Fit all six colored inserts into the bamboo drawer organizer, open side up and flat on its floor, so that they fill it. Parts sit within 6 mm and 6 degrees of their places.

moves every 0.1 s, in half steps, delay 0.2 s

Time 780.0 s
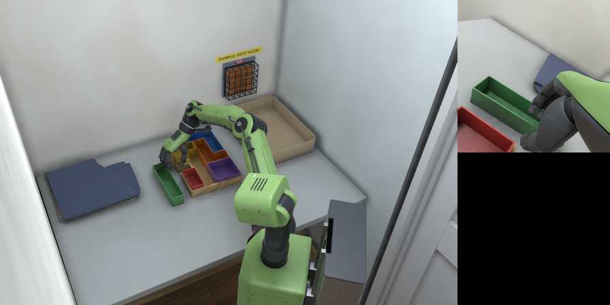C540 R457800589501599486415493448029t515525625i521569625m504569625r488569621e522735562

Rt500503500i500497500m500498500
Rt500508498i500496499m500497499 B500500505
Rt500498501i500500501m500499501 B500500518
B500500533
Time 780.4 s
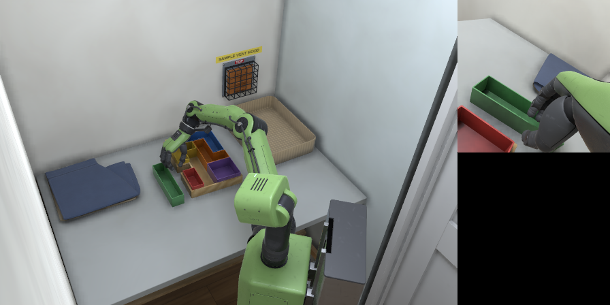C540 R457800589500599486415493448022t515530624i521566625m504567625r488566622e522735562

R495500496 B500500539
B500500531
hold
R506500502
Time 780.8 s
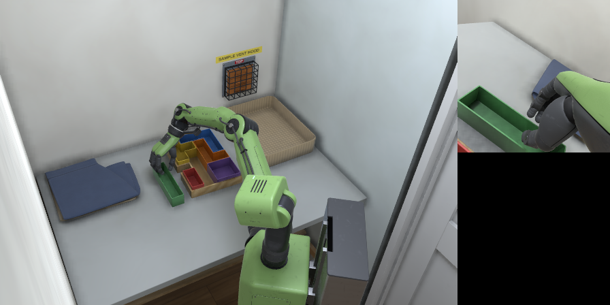C540 R445800581502599486419493441022t515529625i521565626m504565626r488566622e513735560

hold
R502500501
hold
hold
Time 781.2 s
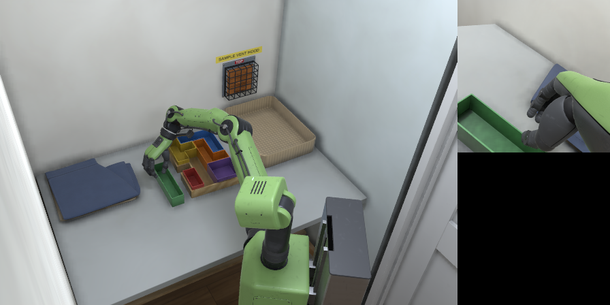C540 R442800579502599485421493439022t515529625i521565626m504565626r488566622e510735559

R501520498502500501500
R501540498504500501500
R501546498504500501500
R501534498504500501500
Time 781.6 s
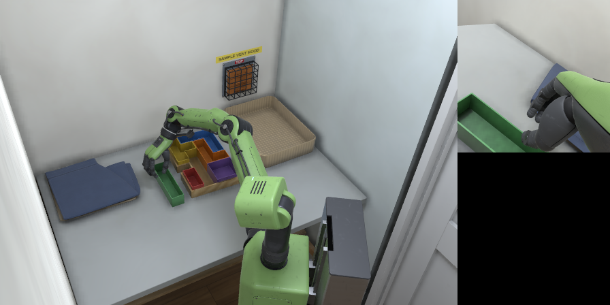C540 R442802579502599486421493439022t515529625i521565626m504565626r488566622e510735559

R501518498
hold
hold
Rt500505500i500494500m500495500r500495500
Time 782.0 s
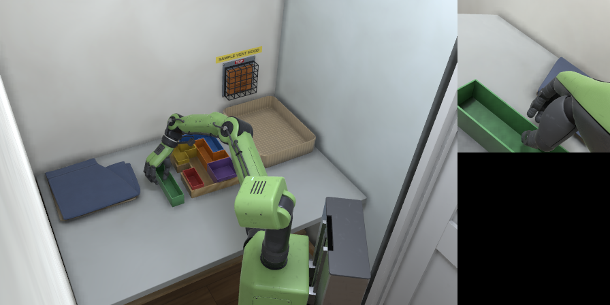C540 R442809579501599488421494439022t515529625i521565626m504565626r488566622e511737560

Rt500506500m500494500
Rt500506499i500493499m500494499r500494500
Rt500506499i500493499m500494499r500494500
Ri500494500m500494500r500494500
Ri500496500r500494500
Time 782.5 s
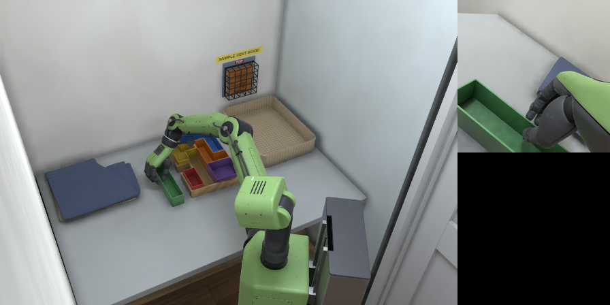C540 R442809579501599488421494439011t515534625i521559626m504560626r488561622e511737560

Rt500503500i500495500m500495500r500494500
Rt499501501i500499500m500496500
Rt501512496i499491497m500496498r500495499
Rt503527487i498484492m500494496
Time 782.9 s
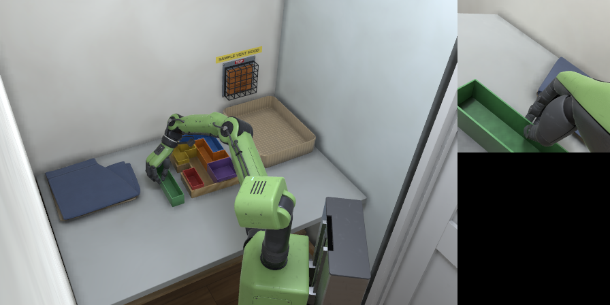C540 R442809579501599488421494439001t515538624i521554626m504553626r488553622e511737560

R500498500t505536479i498477488m500491494
R498480499498500499500r501495497
R497458501496500499500t505534480i500475487m501489494r501494497
R499432502494498498500r501495498
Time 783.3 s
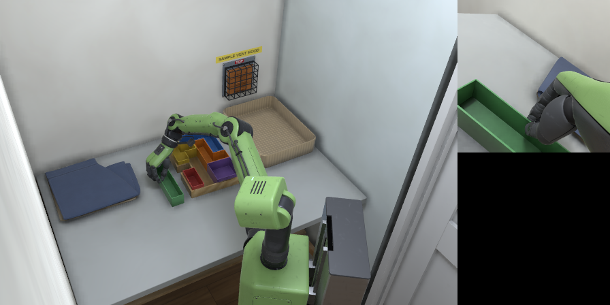C540 R442809579501599488421494439000t515541623i519553625m504551625r487549622e511737560

R504418506494496498500m503490495r501497499
R522432521496492499500r501497499
R538460534500488500500
R543488538502488501500
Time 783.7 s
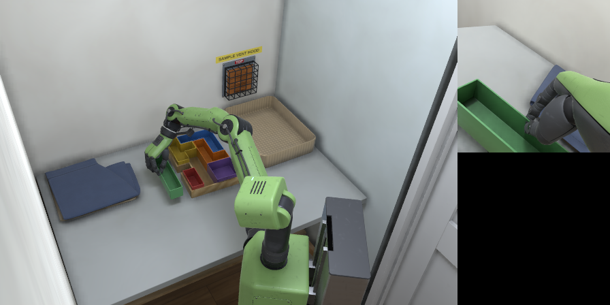C540 R442797579502599485422492438000t517541623i521553626m502550624r488547621e510734558

R535502531502490501500
R522504515
Rt502534480
hold
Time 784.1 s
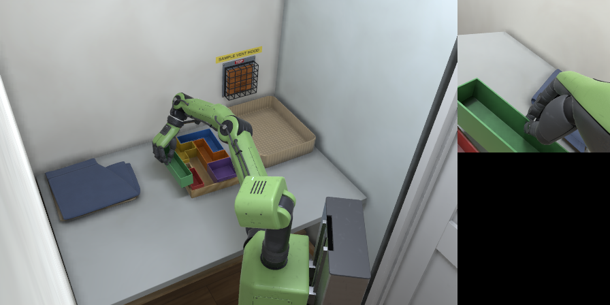C540 R450792586502599486427492433000t517541623i521553626m505550624r488547621e510736559

hold
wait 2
B500500495
B500500483
B500500469
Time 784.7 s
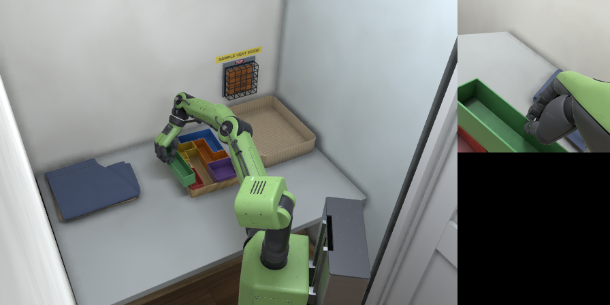C540 R451792587503599486427492432000t517541623i521553626m505550625r488547621e510736559

R504500501 B500500464
B500500474
hold
R495498496t501534481m500491495r501496498
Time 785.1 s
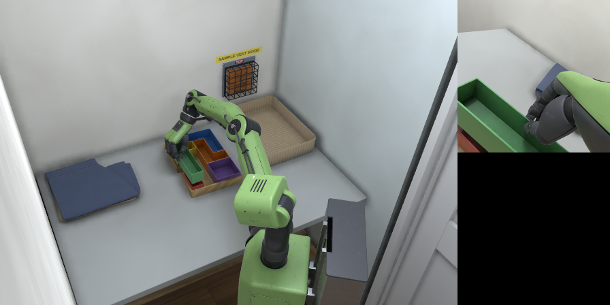C540 R462792593502599486422492437000t517541623i521553626m505550625r488547621e519736561

hold
hold
hold
R518500509499500504500
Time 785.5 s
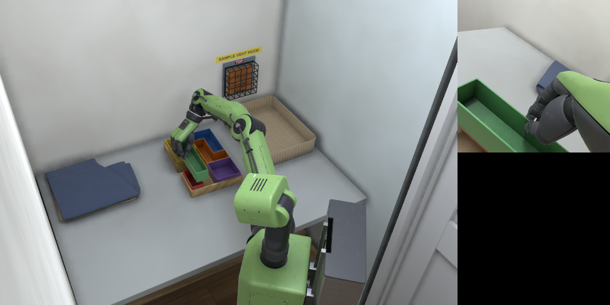C540 R464792595502599486421492439000t517541623i521553626m504550624r488547621e521736562

R536502518495502509500
R545510522494504510500
R540516518495502509500
R522514509
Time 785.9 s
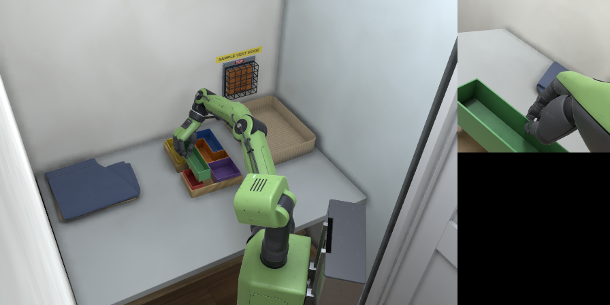C540 R467793596499599484421489439000t517541623i521553626m504550624r488547621e523738563

R506510502
R498514499501500498500
R498518499
R500512500501500498500
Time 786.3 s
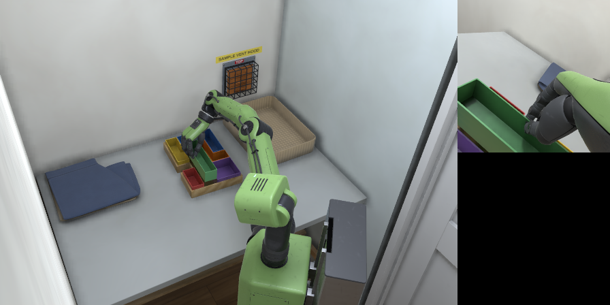C540 R473795599494598482421484440000t517541623i521553626m504550624r488547621e527741564

R500504500
Rt500534481
hold
hold
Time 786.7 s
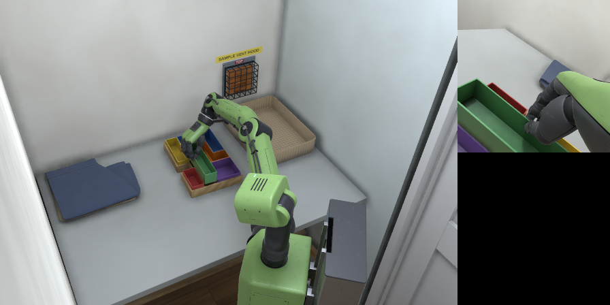C540 R473798599496598482421486440000t517541623i521553626m504550624r488547621e527742564

R500504500501500498500
R498508499
R498508499503500499500
R498506499
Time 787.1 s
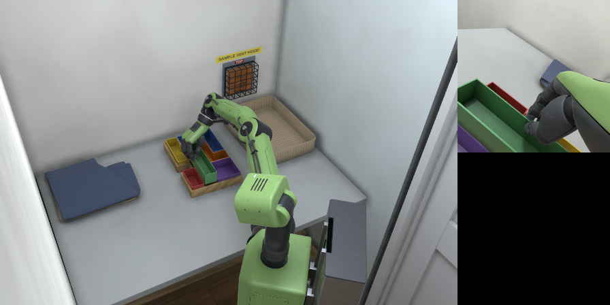C540 R473798599496598483421486440000t516541623i521553626m504550624r488547621e527742564

R500510500503500499500
R501514498
R499522497501500496500
R497528497501500496500
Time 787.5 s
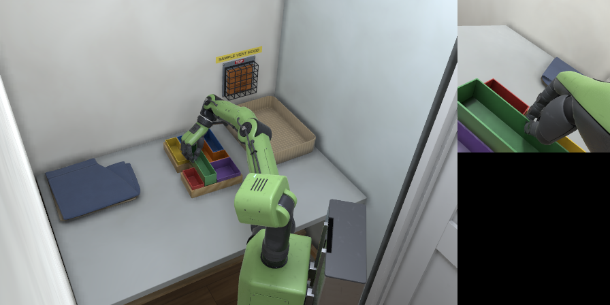C540 R472801599497599484421488440000t516541623i521553626m504550624r488547621e527742564

R497528497503500497500
R498522499503500497500
R500514500
hold
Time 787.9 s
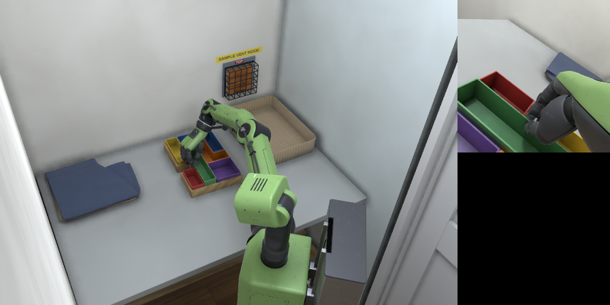C540 R472806599499599485421490440000t516541623i521553626m504550624r488547621e526743565

R501502498t499534481i497474486m501492496
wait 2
Rt499518492i498486494m501496498r500498499
Rt500501500i499500500m500499500r500499500
Rt500499500i500502500m500502500r500502500
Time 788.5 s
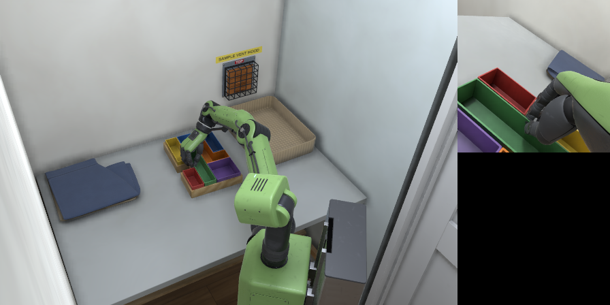C540 R472808599500599486421491440000t516541623i521553626m504550624r488547621e526744565

Rt500498500i501503500m500503500r500503500
R498502499t500497499i501503500m500505500r500505500
Rt499493500i501508500m500510501r500508500
Rt499491500i500507500m500513501r500512500
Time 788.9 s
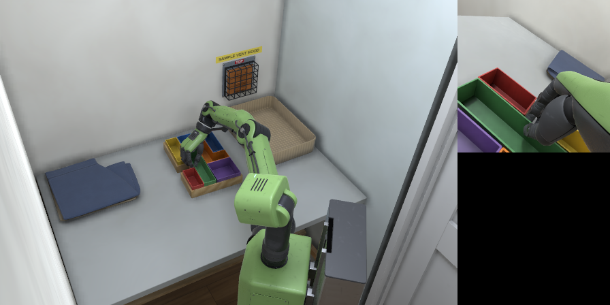C540 R472808599500599486421491440000t516538624i521555626m504552624r488549621e526744565

Rt499495501m500511501
Rm500503501r500507501
Rm500499500
R500484500498500499500
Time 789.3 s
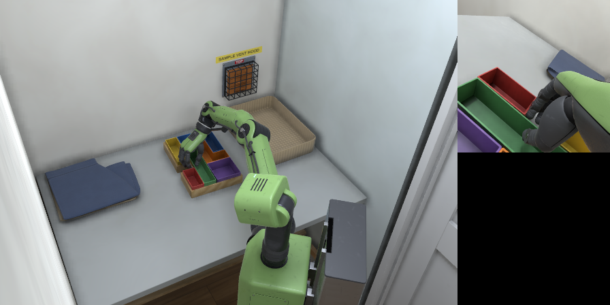C540 R472808599500599486421491440018t515530624i521563626m504564625r488561621e526744565

R499456497496500499500r499501500
R501426487490496498500
R508406469481492499500
R516400455475488497500
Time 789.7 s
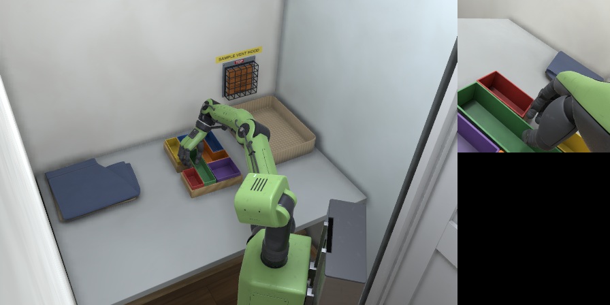C540 R472804599500599485421491440018t515530624i521563626m504563625r488564622e525743564

R521404450474486496500
R524420456478486496500
R522438466482488495500
R515462478489492496500
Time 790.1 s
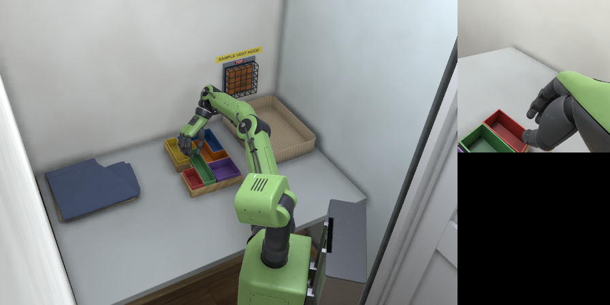C540 R475785590504595470425483436018t515530624i521563626m504563625r487564622e526737563

R508482490
hold
hold
hold
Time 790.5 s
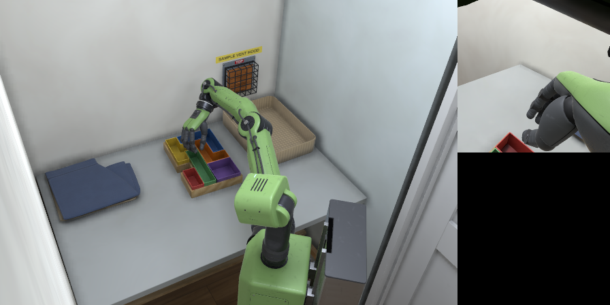C540 R478775585508592462429479433018t515530624i521563626m504563625r487564622e526734562

hold
hold
hold
hold
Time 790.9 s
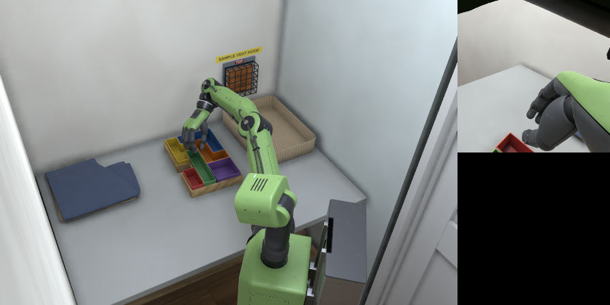C540 R478775586508592462428479433018t515530624i521563626m504563625r487564622e527735562

hold
hold
hold
hold
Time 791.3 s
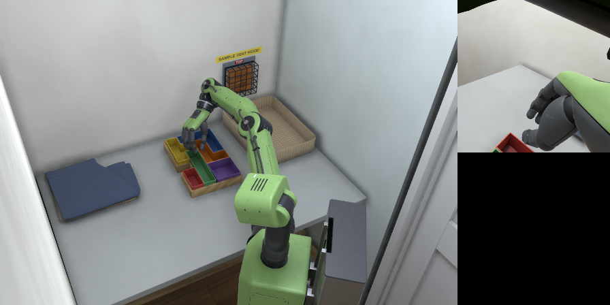C540 R478775586508592462428479433018t515530624i521563626m504563625r487564622e527735562

done
